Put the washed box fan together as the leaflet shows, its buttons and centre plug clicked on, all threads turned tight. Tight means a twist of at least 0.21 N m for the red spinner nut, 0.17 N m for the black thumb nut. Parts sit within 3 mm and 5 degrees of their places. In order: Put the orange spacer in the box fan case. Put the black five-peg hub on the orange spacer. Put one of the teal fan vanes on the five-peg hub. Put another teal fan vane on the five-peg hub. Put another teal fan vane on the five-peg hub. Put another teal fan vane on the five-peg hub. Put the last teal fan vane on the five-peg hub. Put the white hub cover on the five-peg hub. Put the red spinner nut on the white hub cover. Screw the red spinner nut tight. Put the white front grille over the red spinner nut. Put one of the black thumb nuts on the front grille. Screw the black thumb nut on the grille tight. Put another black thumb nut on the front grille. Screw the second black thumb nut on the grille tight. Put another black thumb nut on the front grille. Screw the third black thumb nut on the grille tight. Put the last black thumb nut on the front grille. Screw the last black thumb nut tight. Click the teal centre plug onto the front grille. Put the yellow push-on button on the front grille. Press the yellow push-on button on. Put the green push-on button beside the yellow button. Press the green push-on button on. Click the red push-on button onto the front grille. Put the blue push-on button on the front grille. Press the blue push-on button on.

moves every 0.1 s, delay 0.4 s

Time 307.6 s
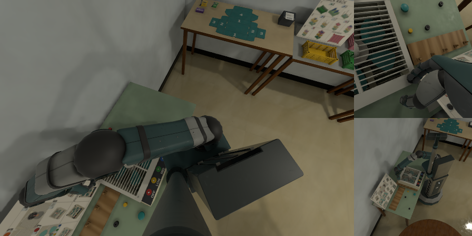C570 R388669233499580560501560420039t515518624i523571625m506573624e457567251

R504508495500562499500i502516501m501514503
R503508495500561499500i502516501m501514503
R502508495500562498500i502516501
R500508494500562498500i503517501m501515503
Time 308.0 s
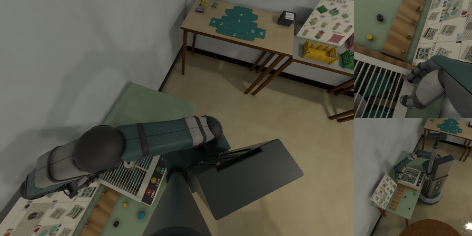C570 R392669232545580538438560449040t515518624i523573625m506573624e456567254

R499509494500562498500i503517500
R498509495500562499500
R497509495500561499500i503517500m501515502
R496509496500561499500
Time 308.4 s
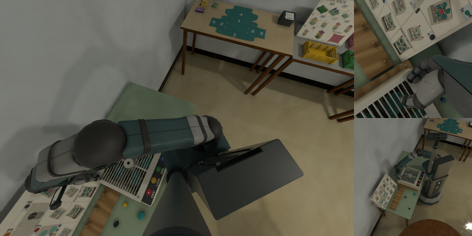C570 R393669228558580488421559515041t515518624i523574625m506574625e458564256

R495510497500558499500
R497510498500537499500i503516500
R498510499500515499500m502514502
R499510499
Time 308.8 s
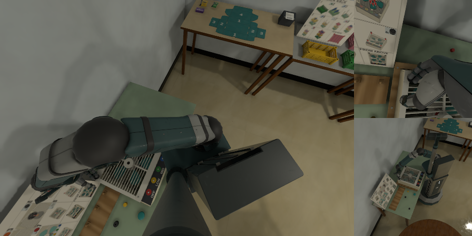C570 R390669225528580447462560570042t515518624i523575625m506575626e460560256

Rm501514502
R499510499500504500500
R498510500500524500500
R496510500500547500500
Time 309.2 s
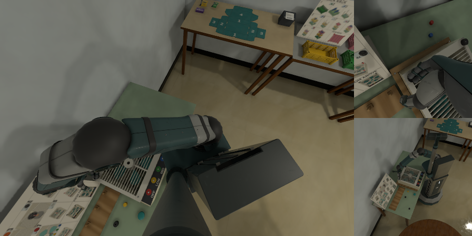C570 R388669224497580440504560580043t515518624i524576625m506576625e461559255

R495510502500559500500i503517500
R496508502500558500500
R498499502500537500500
R500490501500511500500
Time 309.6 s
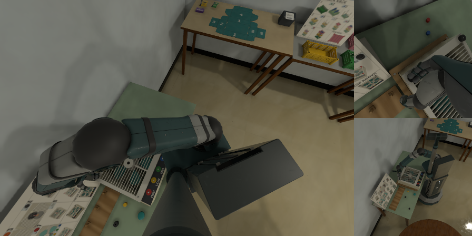C570 R387669224489580441516560578043t515518624i524576625m507576625e461559255

R502490500500479501500i502512500m500509501
R503495498499454501500i501504500m499499500
R504499497500442501500i498489500m499490498
R504500498500439500500i497485500m499488498
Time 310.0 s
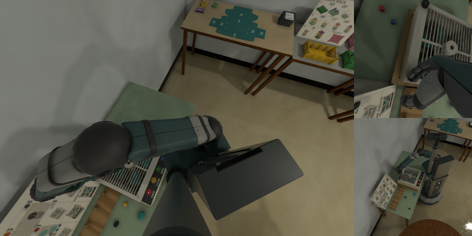C570 R385668226453580464564559549047t515518624i525580626m507580626e462559253

R505500500500439500500
R506500500500440500500
R505500501500440500500i500498500
R505500502500439500500m500499500
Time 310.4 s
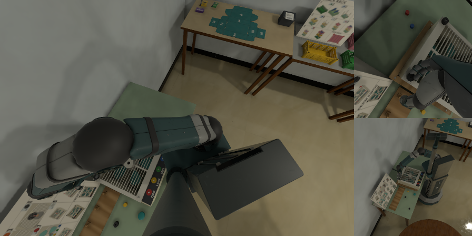C570 R387665224478580444530560574054t515518624i526589626m507585627e464557255

R504500504500439500500i500499500
R503500505500439500500
R502500505500440500500
R502500505500440500500
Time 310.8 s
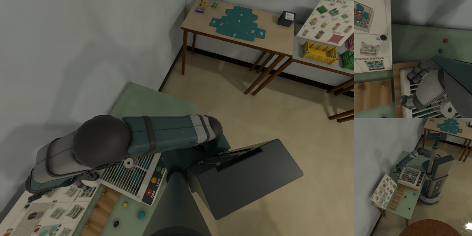C570 R391665224529580447462560570044t515518624i524577626m506577625e462559256

R500500505500439500500
R499500505500439500500
R498500505500439500500
R497500504500439500500
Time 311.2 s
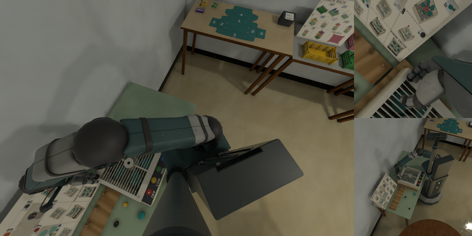C570 R393665228560580489422561515043t515518624i524576626m506576625e459562256

R496500503500439500500
R496500502500440500500
R495500501500440500500
R495500500500439500500
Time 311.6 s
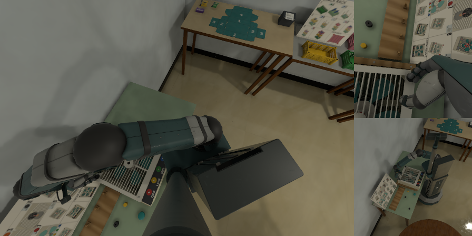C570 R393665232546580539440560448043t515518624i524576626m506576625e458565254

R496500499500440500500
R496500498500440500500
R496500497500440500500
R497499496500439500500
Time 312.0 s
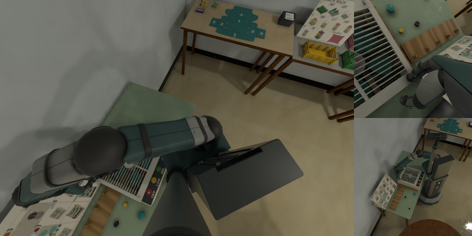C570 R389665234499580560502560420043t515518624i524576626m506576625e459565252

R498500496500439500500
R499502495500444500500
R500511497500464500500
R500519499500490500500
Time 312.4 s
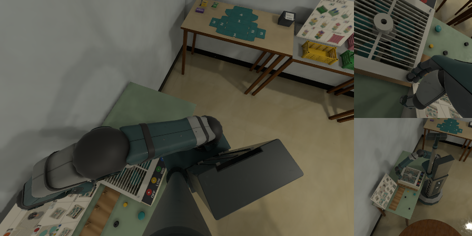C570 R385665232453580537563560451043t515518624i524576626m506576625e461562251

R500516502500522500500
R500508504500547500500
R499507505500559500500i501505500m501505501
R500506505500562500500i501507501m501506502
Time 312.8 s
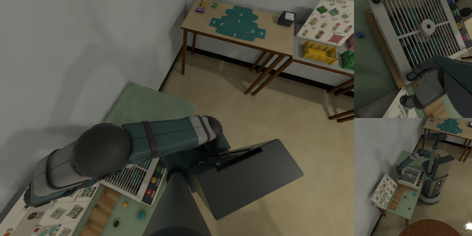C570 R384667228440580495580560507043t515518624i524576626m506576625e462560252

R501506505500562500500i501509501m501508502
R503506505500562500500i501509502m501508503
R504506504500562500500i501510502m501509503
R505506503500562500500i501511501m501510503
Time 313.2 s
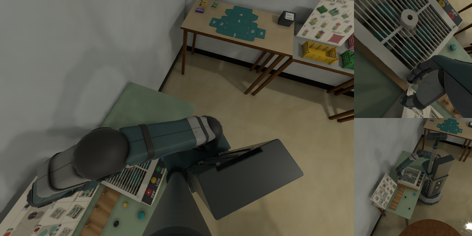C570 R385670231446580526572560466038t515518624i523571624m506571623e460563251

R506507501500561500500i501512501m501510503
R506507500500561500500i501513501m500511503
R506507499500562499500i501514501m501512503
R506507498500562499500i501515501m501513503
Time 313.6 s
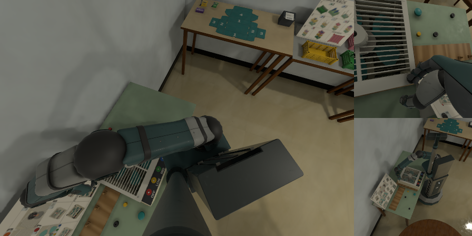C570 R387669233486580559518560422039t515518624i523571625m506572624e457567251

R505507497500562499500i502515501
R504507496500558498500i502516501m501514503
R503508497500537498500i502516501
R502508498500515498500i502516501m501514504
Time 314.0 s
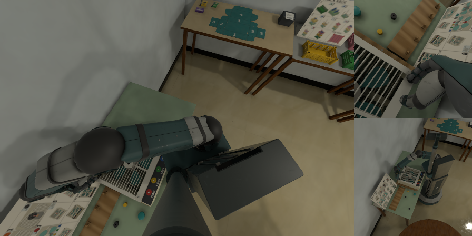C570 R391670232536580548451559436039t515518624i523572625m506573624e456567253

Ri502517501
Rm502515504
Ri503518501
R501509498501504498500m502515503
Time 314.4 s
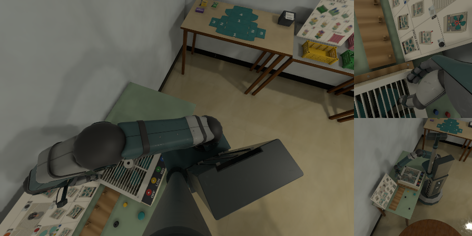C570 R393669230558581510421559486041t515518624i523573625m506574624e457565255

R501509496500525498500
R501509494500547498500i503518500m502516502
R500509494500559498500i503519500
R498510494500561498500
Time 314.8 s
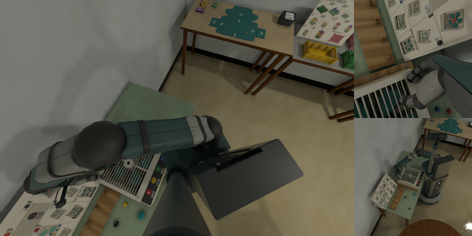C570 R393669230559581508420559488041t515518624i523574625m506574625e457565255

R497510494500561499500
R496510494500562499500
R495510496500562499500i503519499
R494510497500561499500m502515502
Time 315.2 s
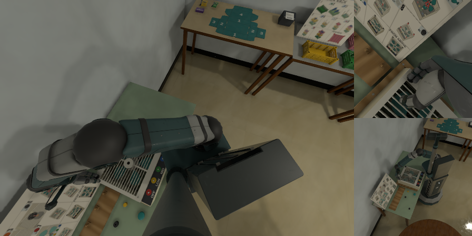C570 R392669227554580475426560532042t515518624i523575626m506576626e458563256

R494510498500561499500i504518499
R494510500500562499500
R495510502500562499500i503517500
R495509503500558500500m502514502
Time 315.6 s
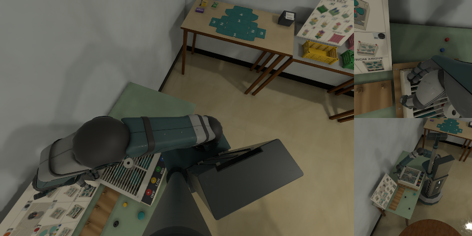C570 R389669224515580442478560577043t515518624i524576626m506576626e460560256

R497499502500537500500
R499490501500510500500
R502491500500478500500i501512500m501509501
R504495498500454500500i500504500m499500500
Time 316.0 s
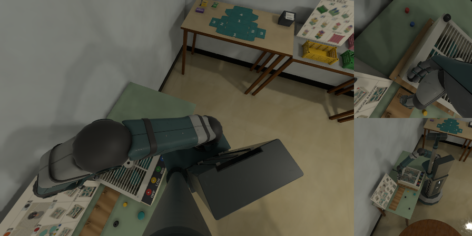C570 R385669225465580451546560565044t515518624i525577625m507577626e462559254

R504499497500442500500i498488500m498490498
R504500498500439500500i498485500m498488498
R505500500500439501500i498487500m499490498
R506499501500440501500
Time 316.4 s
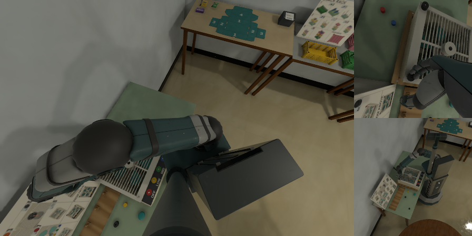C570 R385666226457580458558560556058t515518624i527592625m508590628e464558254

R505500501500440500500
R504501502500439500500i500499500
R503500504500439500500
R504500505500439500500
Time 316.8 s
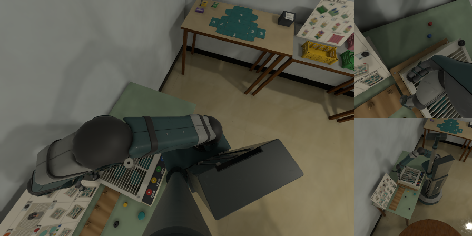C570 R389665224504580440495560580046t515518624i524579625m506578626e463558256

R503500505500439500500
R501500505500440500500
R500500505500440500500
R499500505500439500500
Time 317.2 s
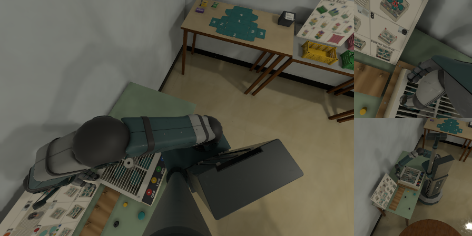C570 R393666226549580465435560547044t515518624i524577626m506576625e461561256

R498500504500439500500
R497500504500440500500
R496500503500440500500
R496500502500440500500
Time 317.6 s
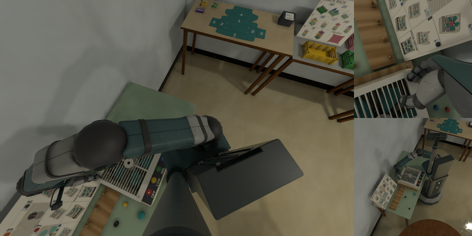C570 R393665230558580516423560479044t515518624i524577626m506576625e459564255

R495500501500439500500
R495500500500439500500
R496500499500439500500
R496500498500440500500
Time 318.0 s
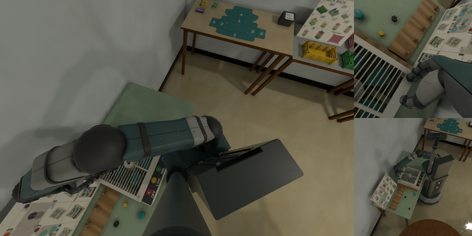C570 R391666233525580555467560427044t515518624i524577626m506576625e458565253

R496500497500439500500
R497499496500439500500
R498500496500439500500
R499502496500444500500
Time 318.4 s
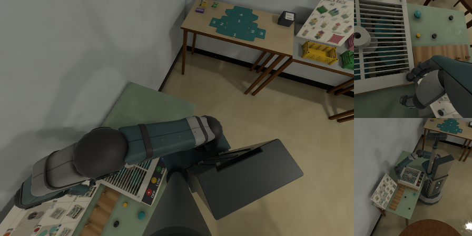C570 R387666233473580554536560429044t515518624i524577626m506576625e460563252

R500511497500464500500
R500519499500491500500
R500516502500522499500
R500508504500547500500
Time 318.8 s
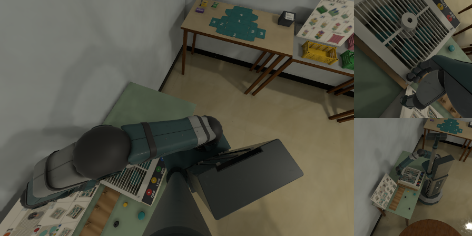C570 R384666230441580513578560483044t515518624i524577626m506576625e462560252

R499507504500559500500i500505501m500504502
R500506505500562500500i501507501m500506502
R501506505500562501500i501508501m500507503
R502506504500558501500i501509501m501508503
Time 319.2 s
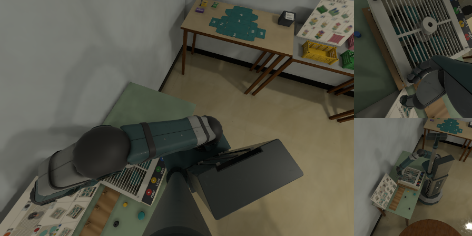C570 R384670229440580502580560497039t515518624i523572625m506573624e460562251

R501506504500537500500i501510501m501509503
R500506503500515500500i501511501m501510503
R500507502i501512501m501510503
Rm501511503
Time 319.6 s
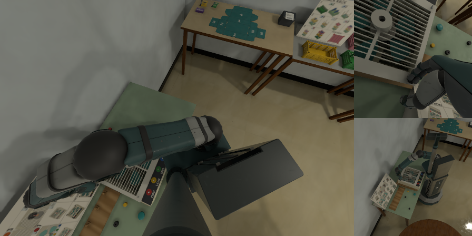C570 R386670232463580547550560438038t515518624i523571624m506572624e459565251

R500507502500504499500i501513501m501511503
R502507502500525499500i501514501m500512503
R504508502500548499500m500513503
R505508501500559499500i501514501
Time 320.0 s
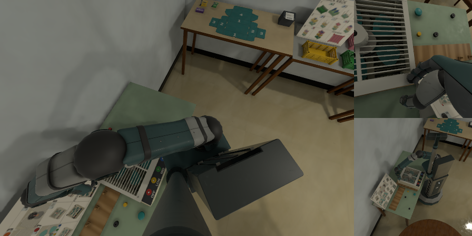C570 R387670233479580556527560425039t515518624i524572625m506573624e458566251

R506508500500562499500i501515501m501514503
R505508498500562499500i501516501
R505508497500562499500m501515503
R504508496500561499500i502517501
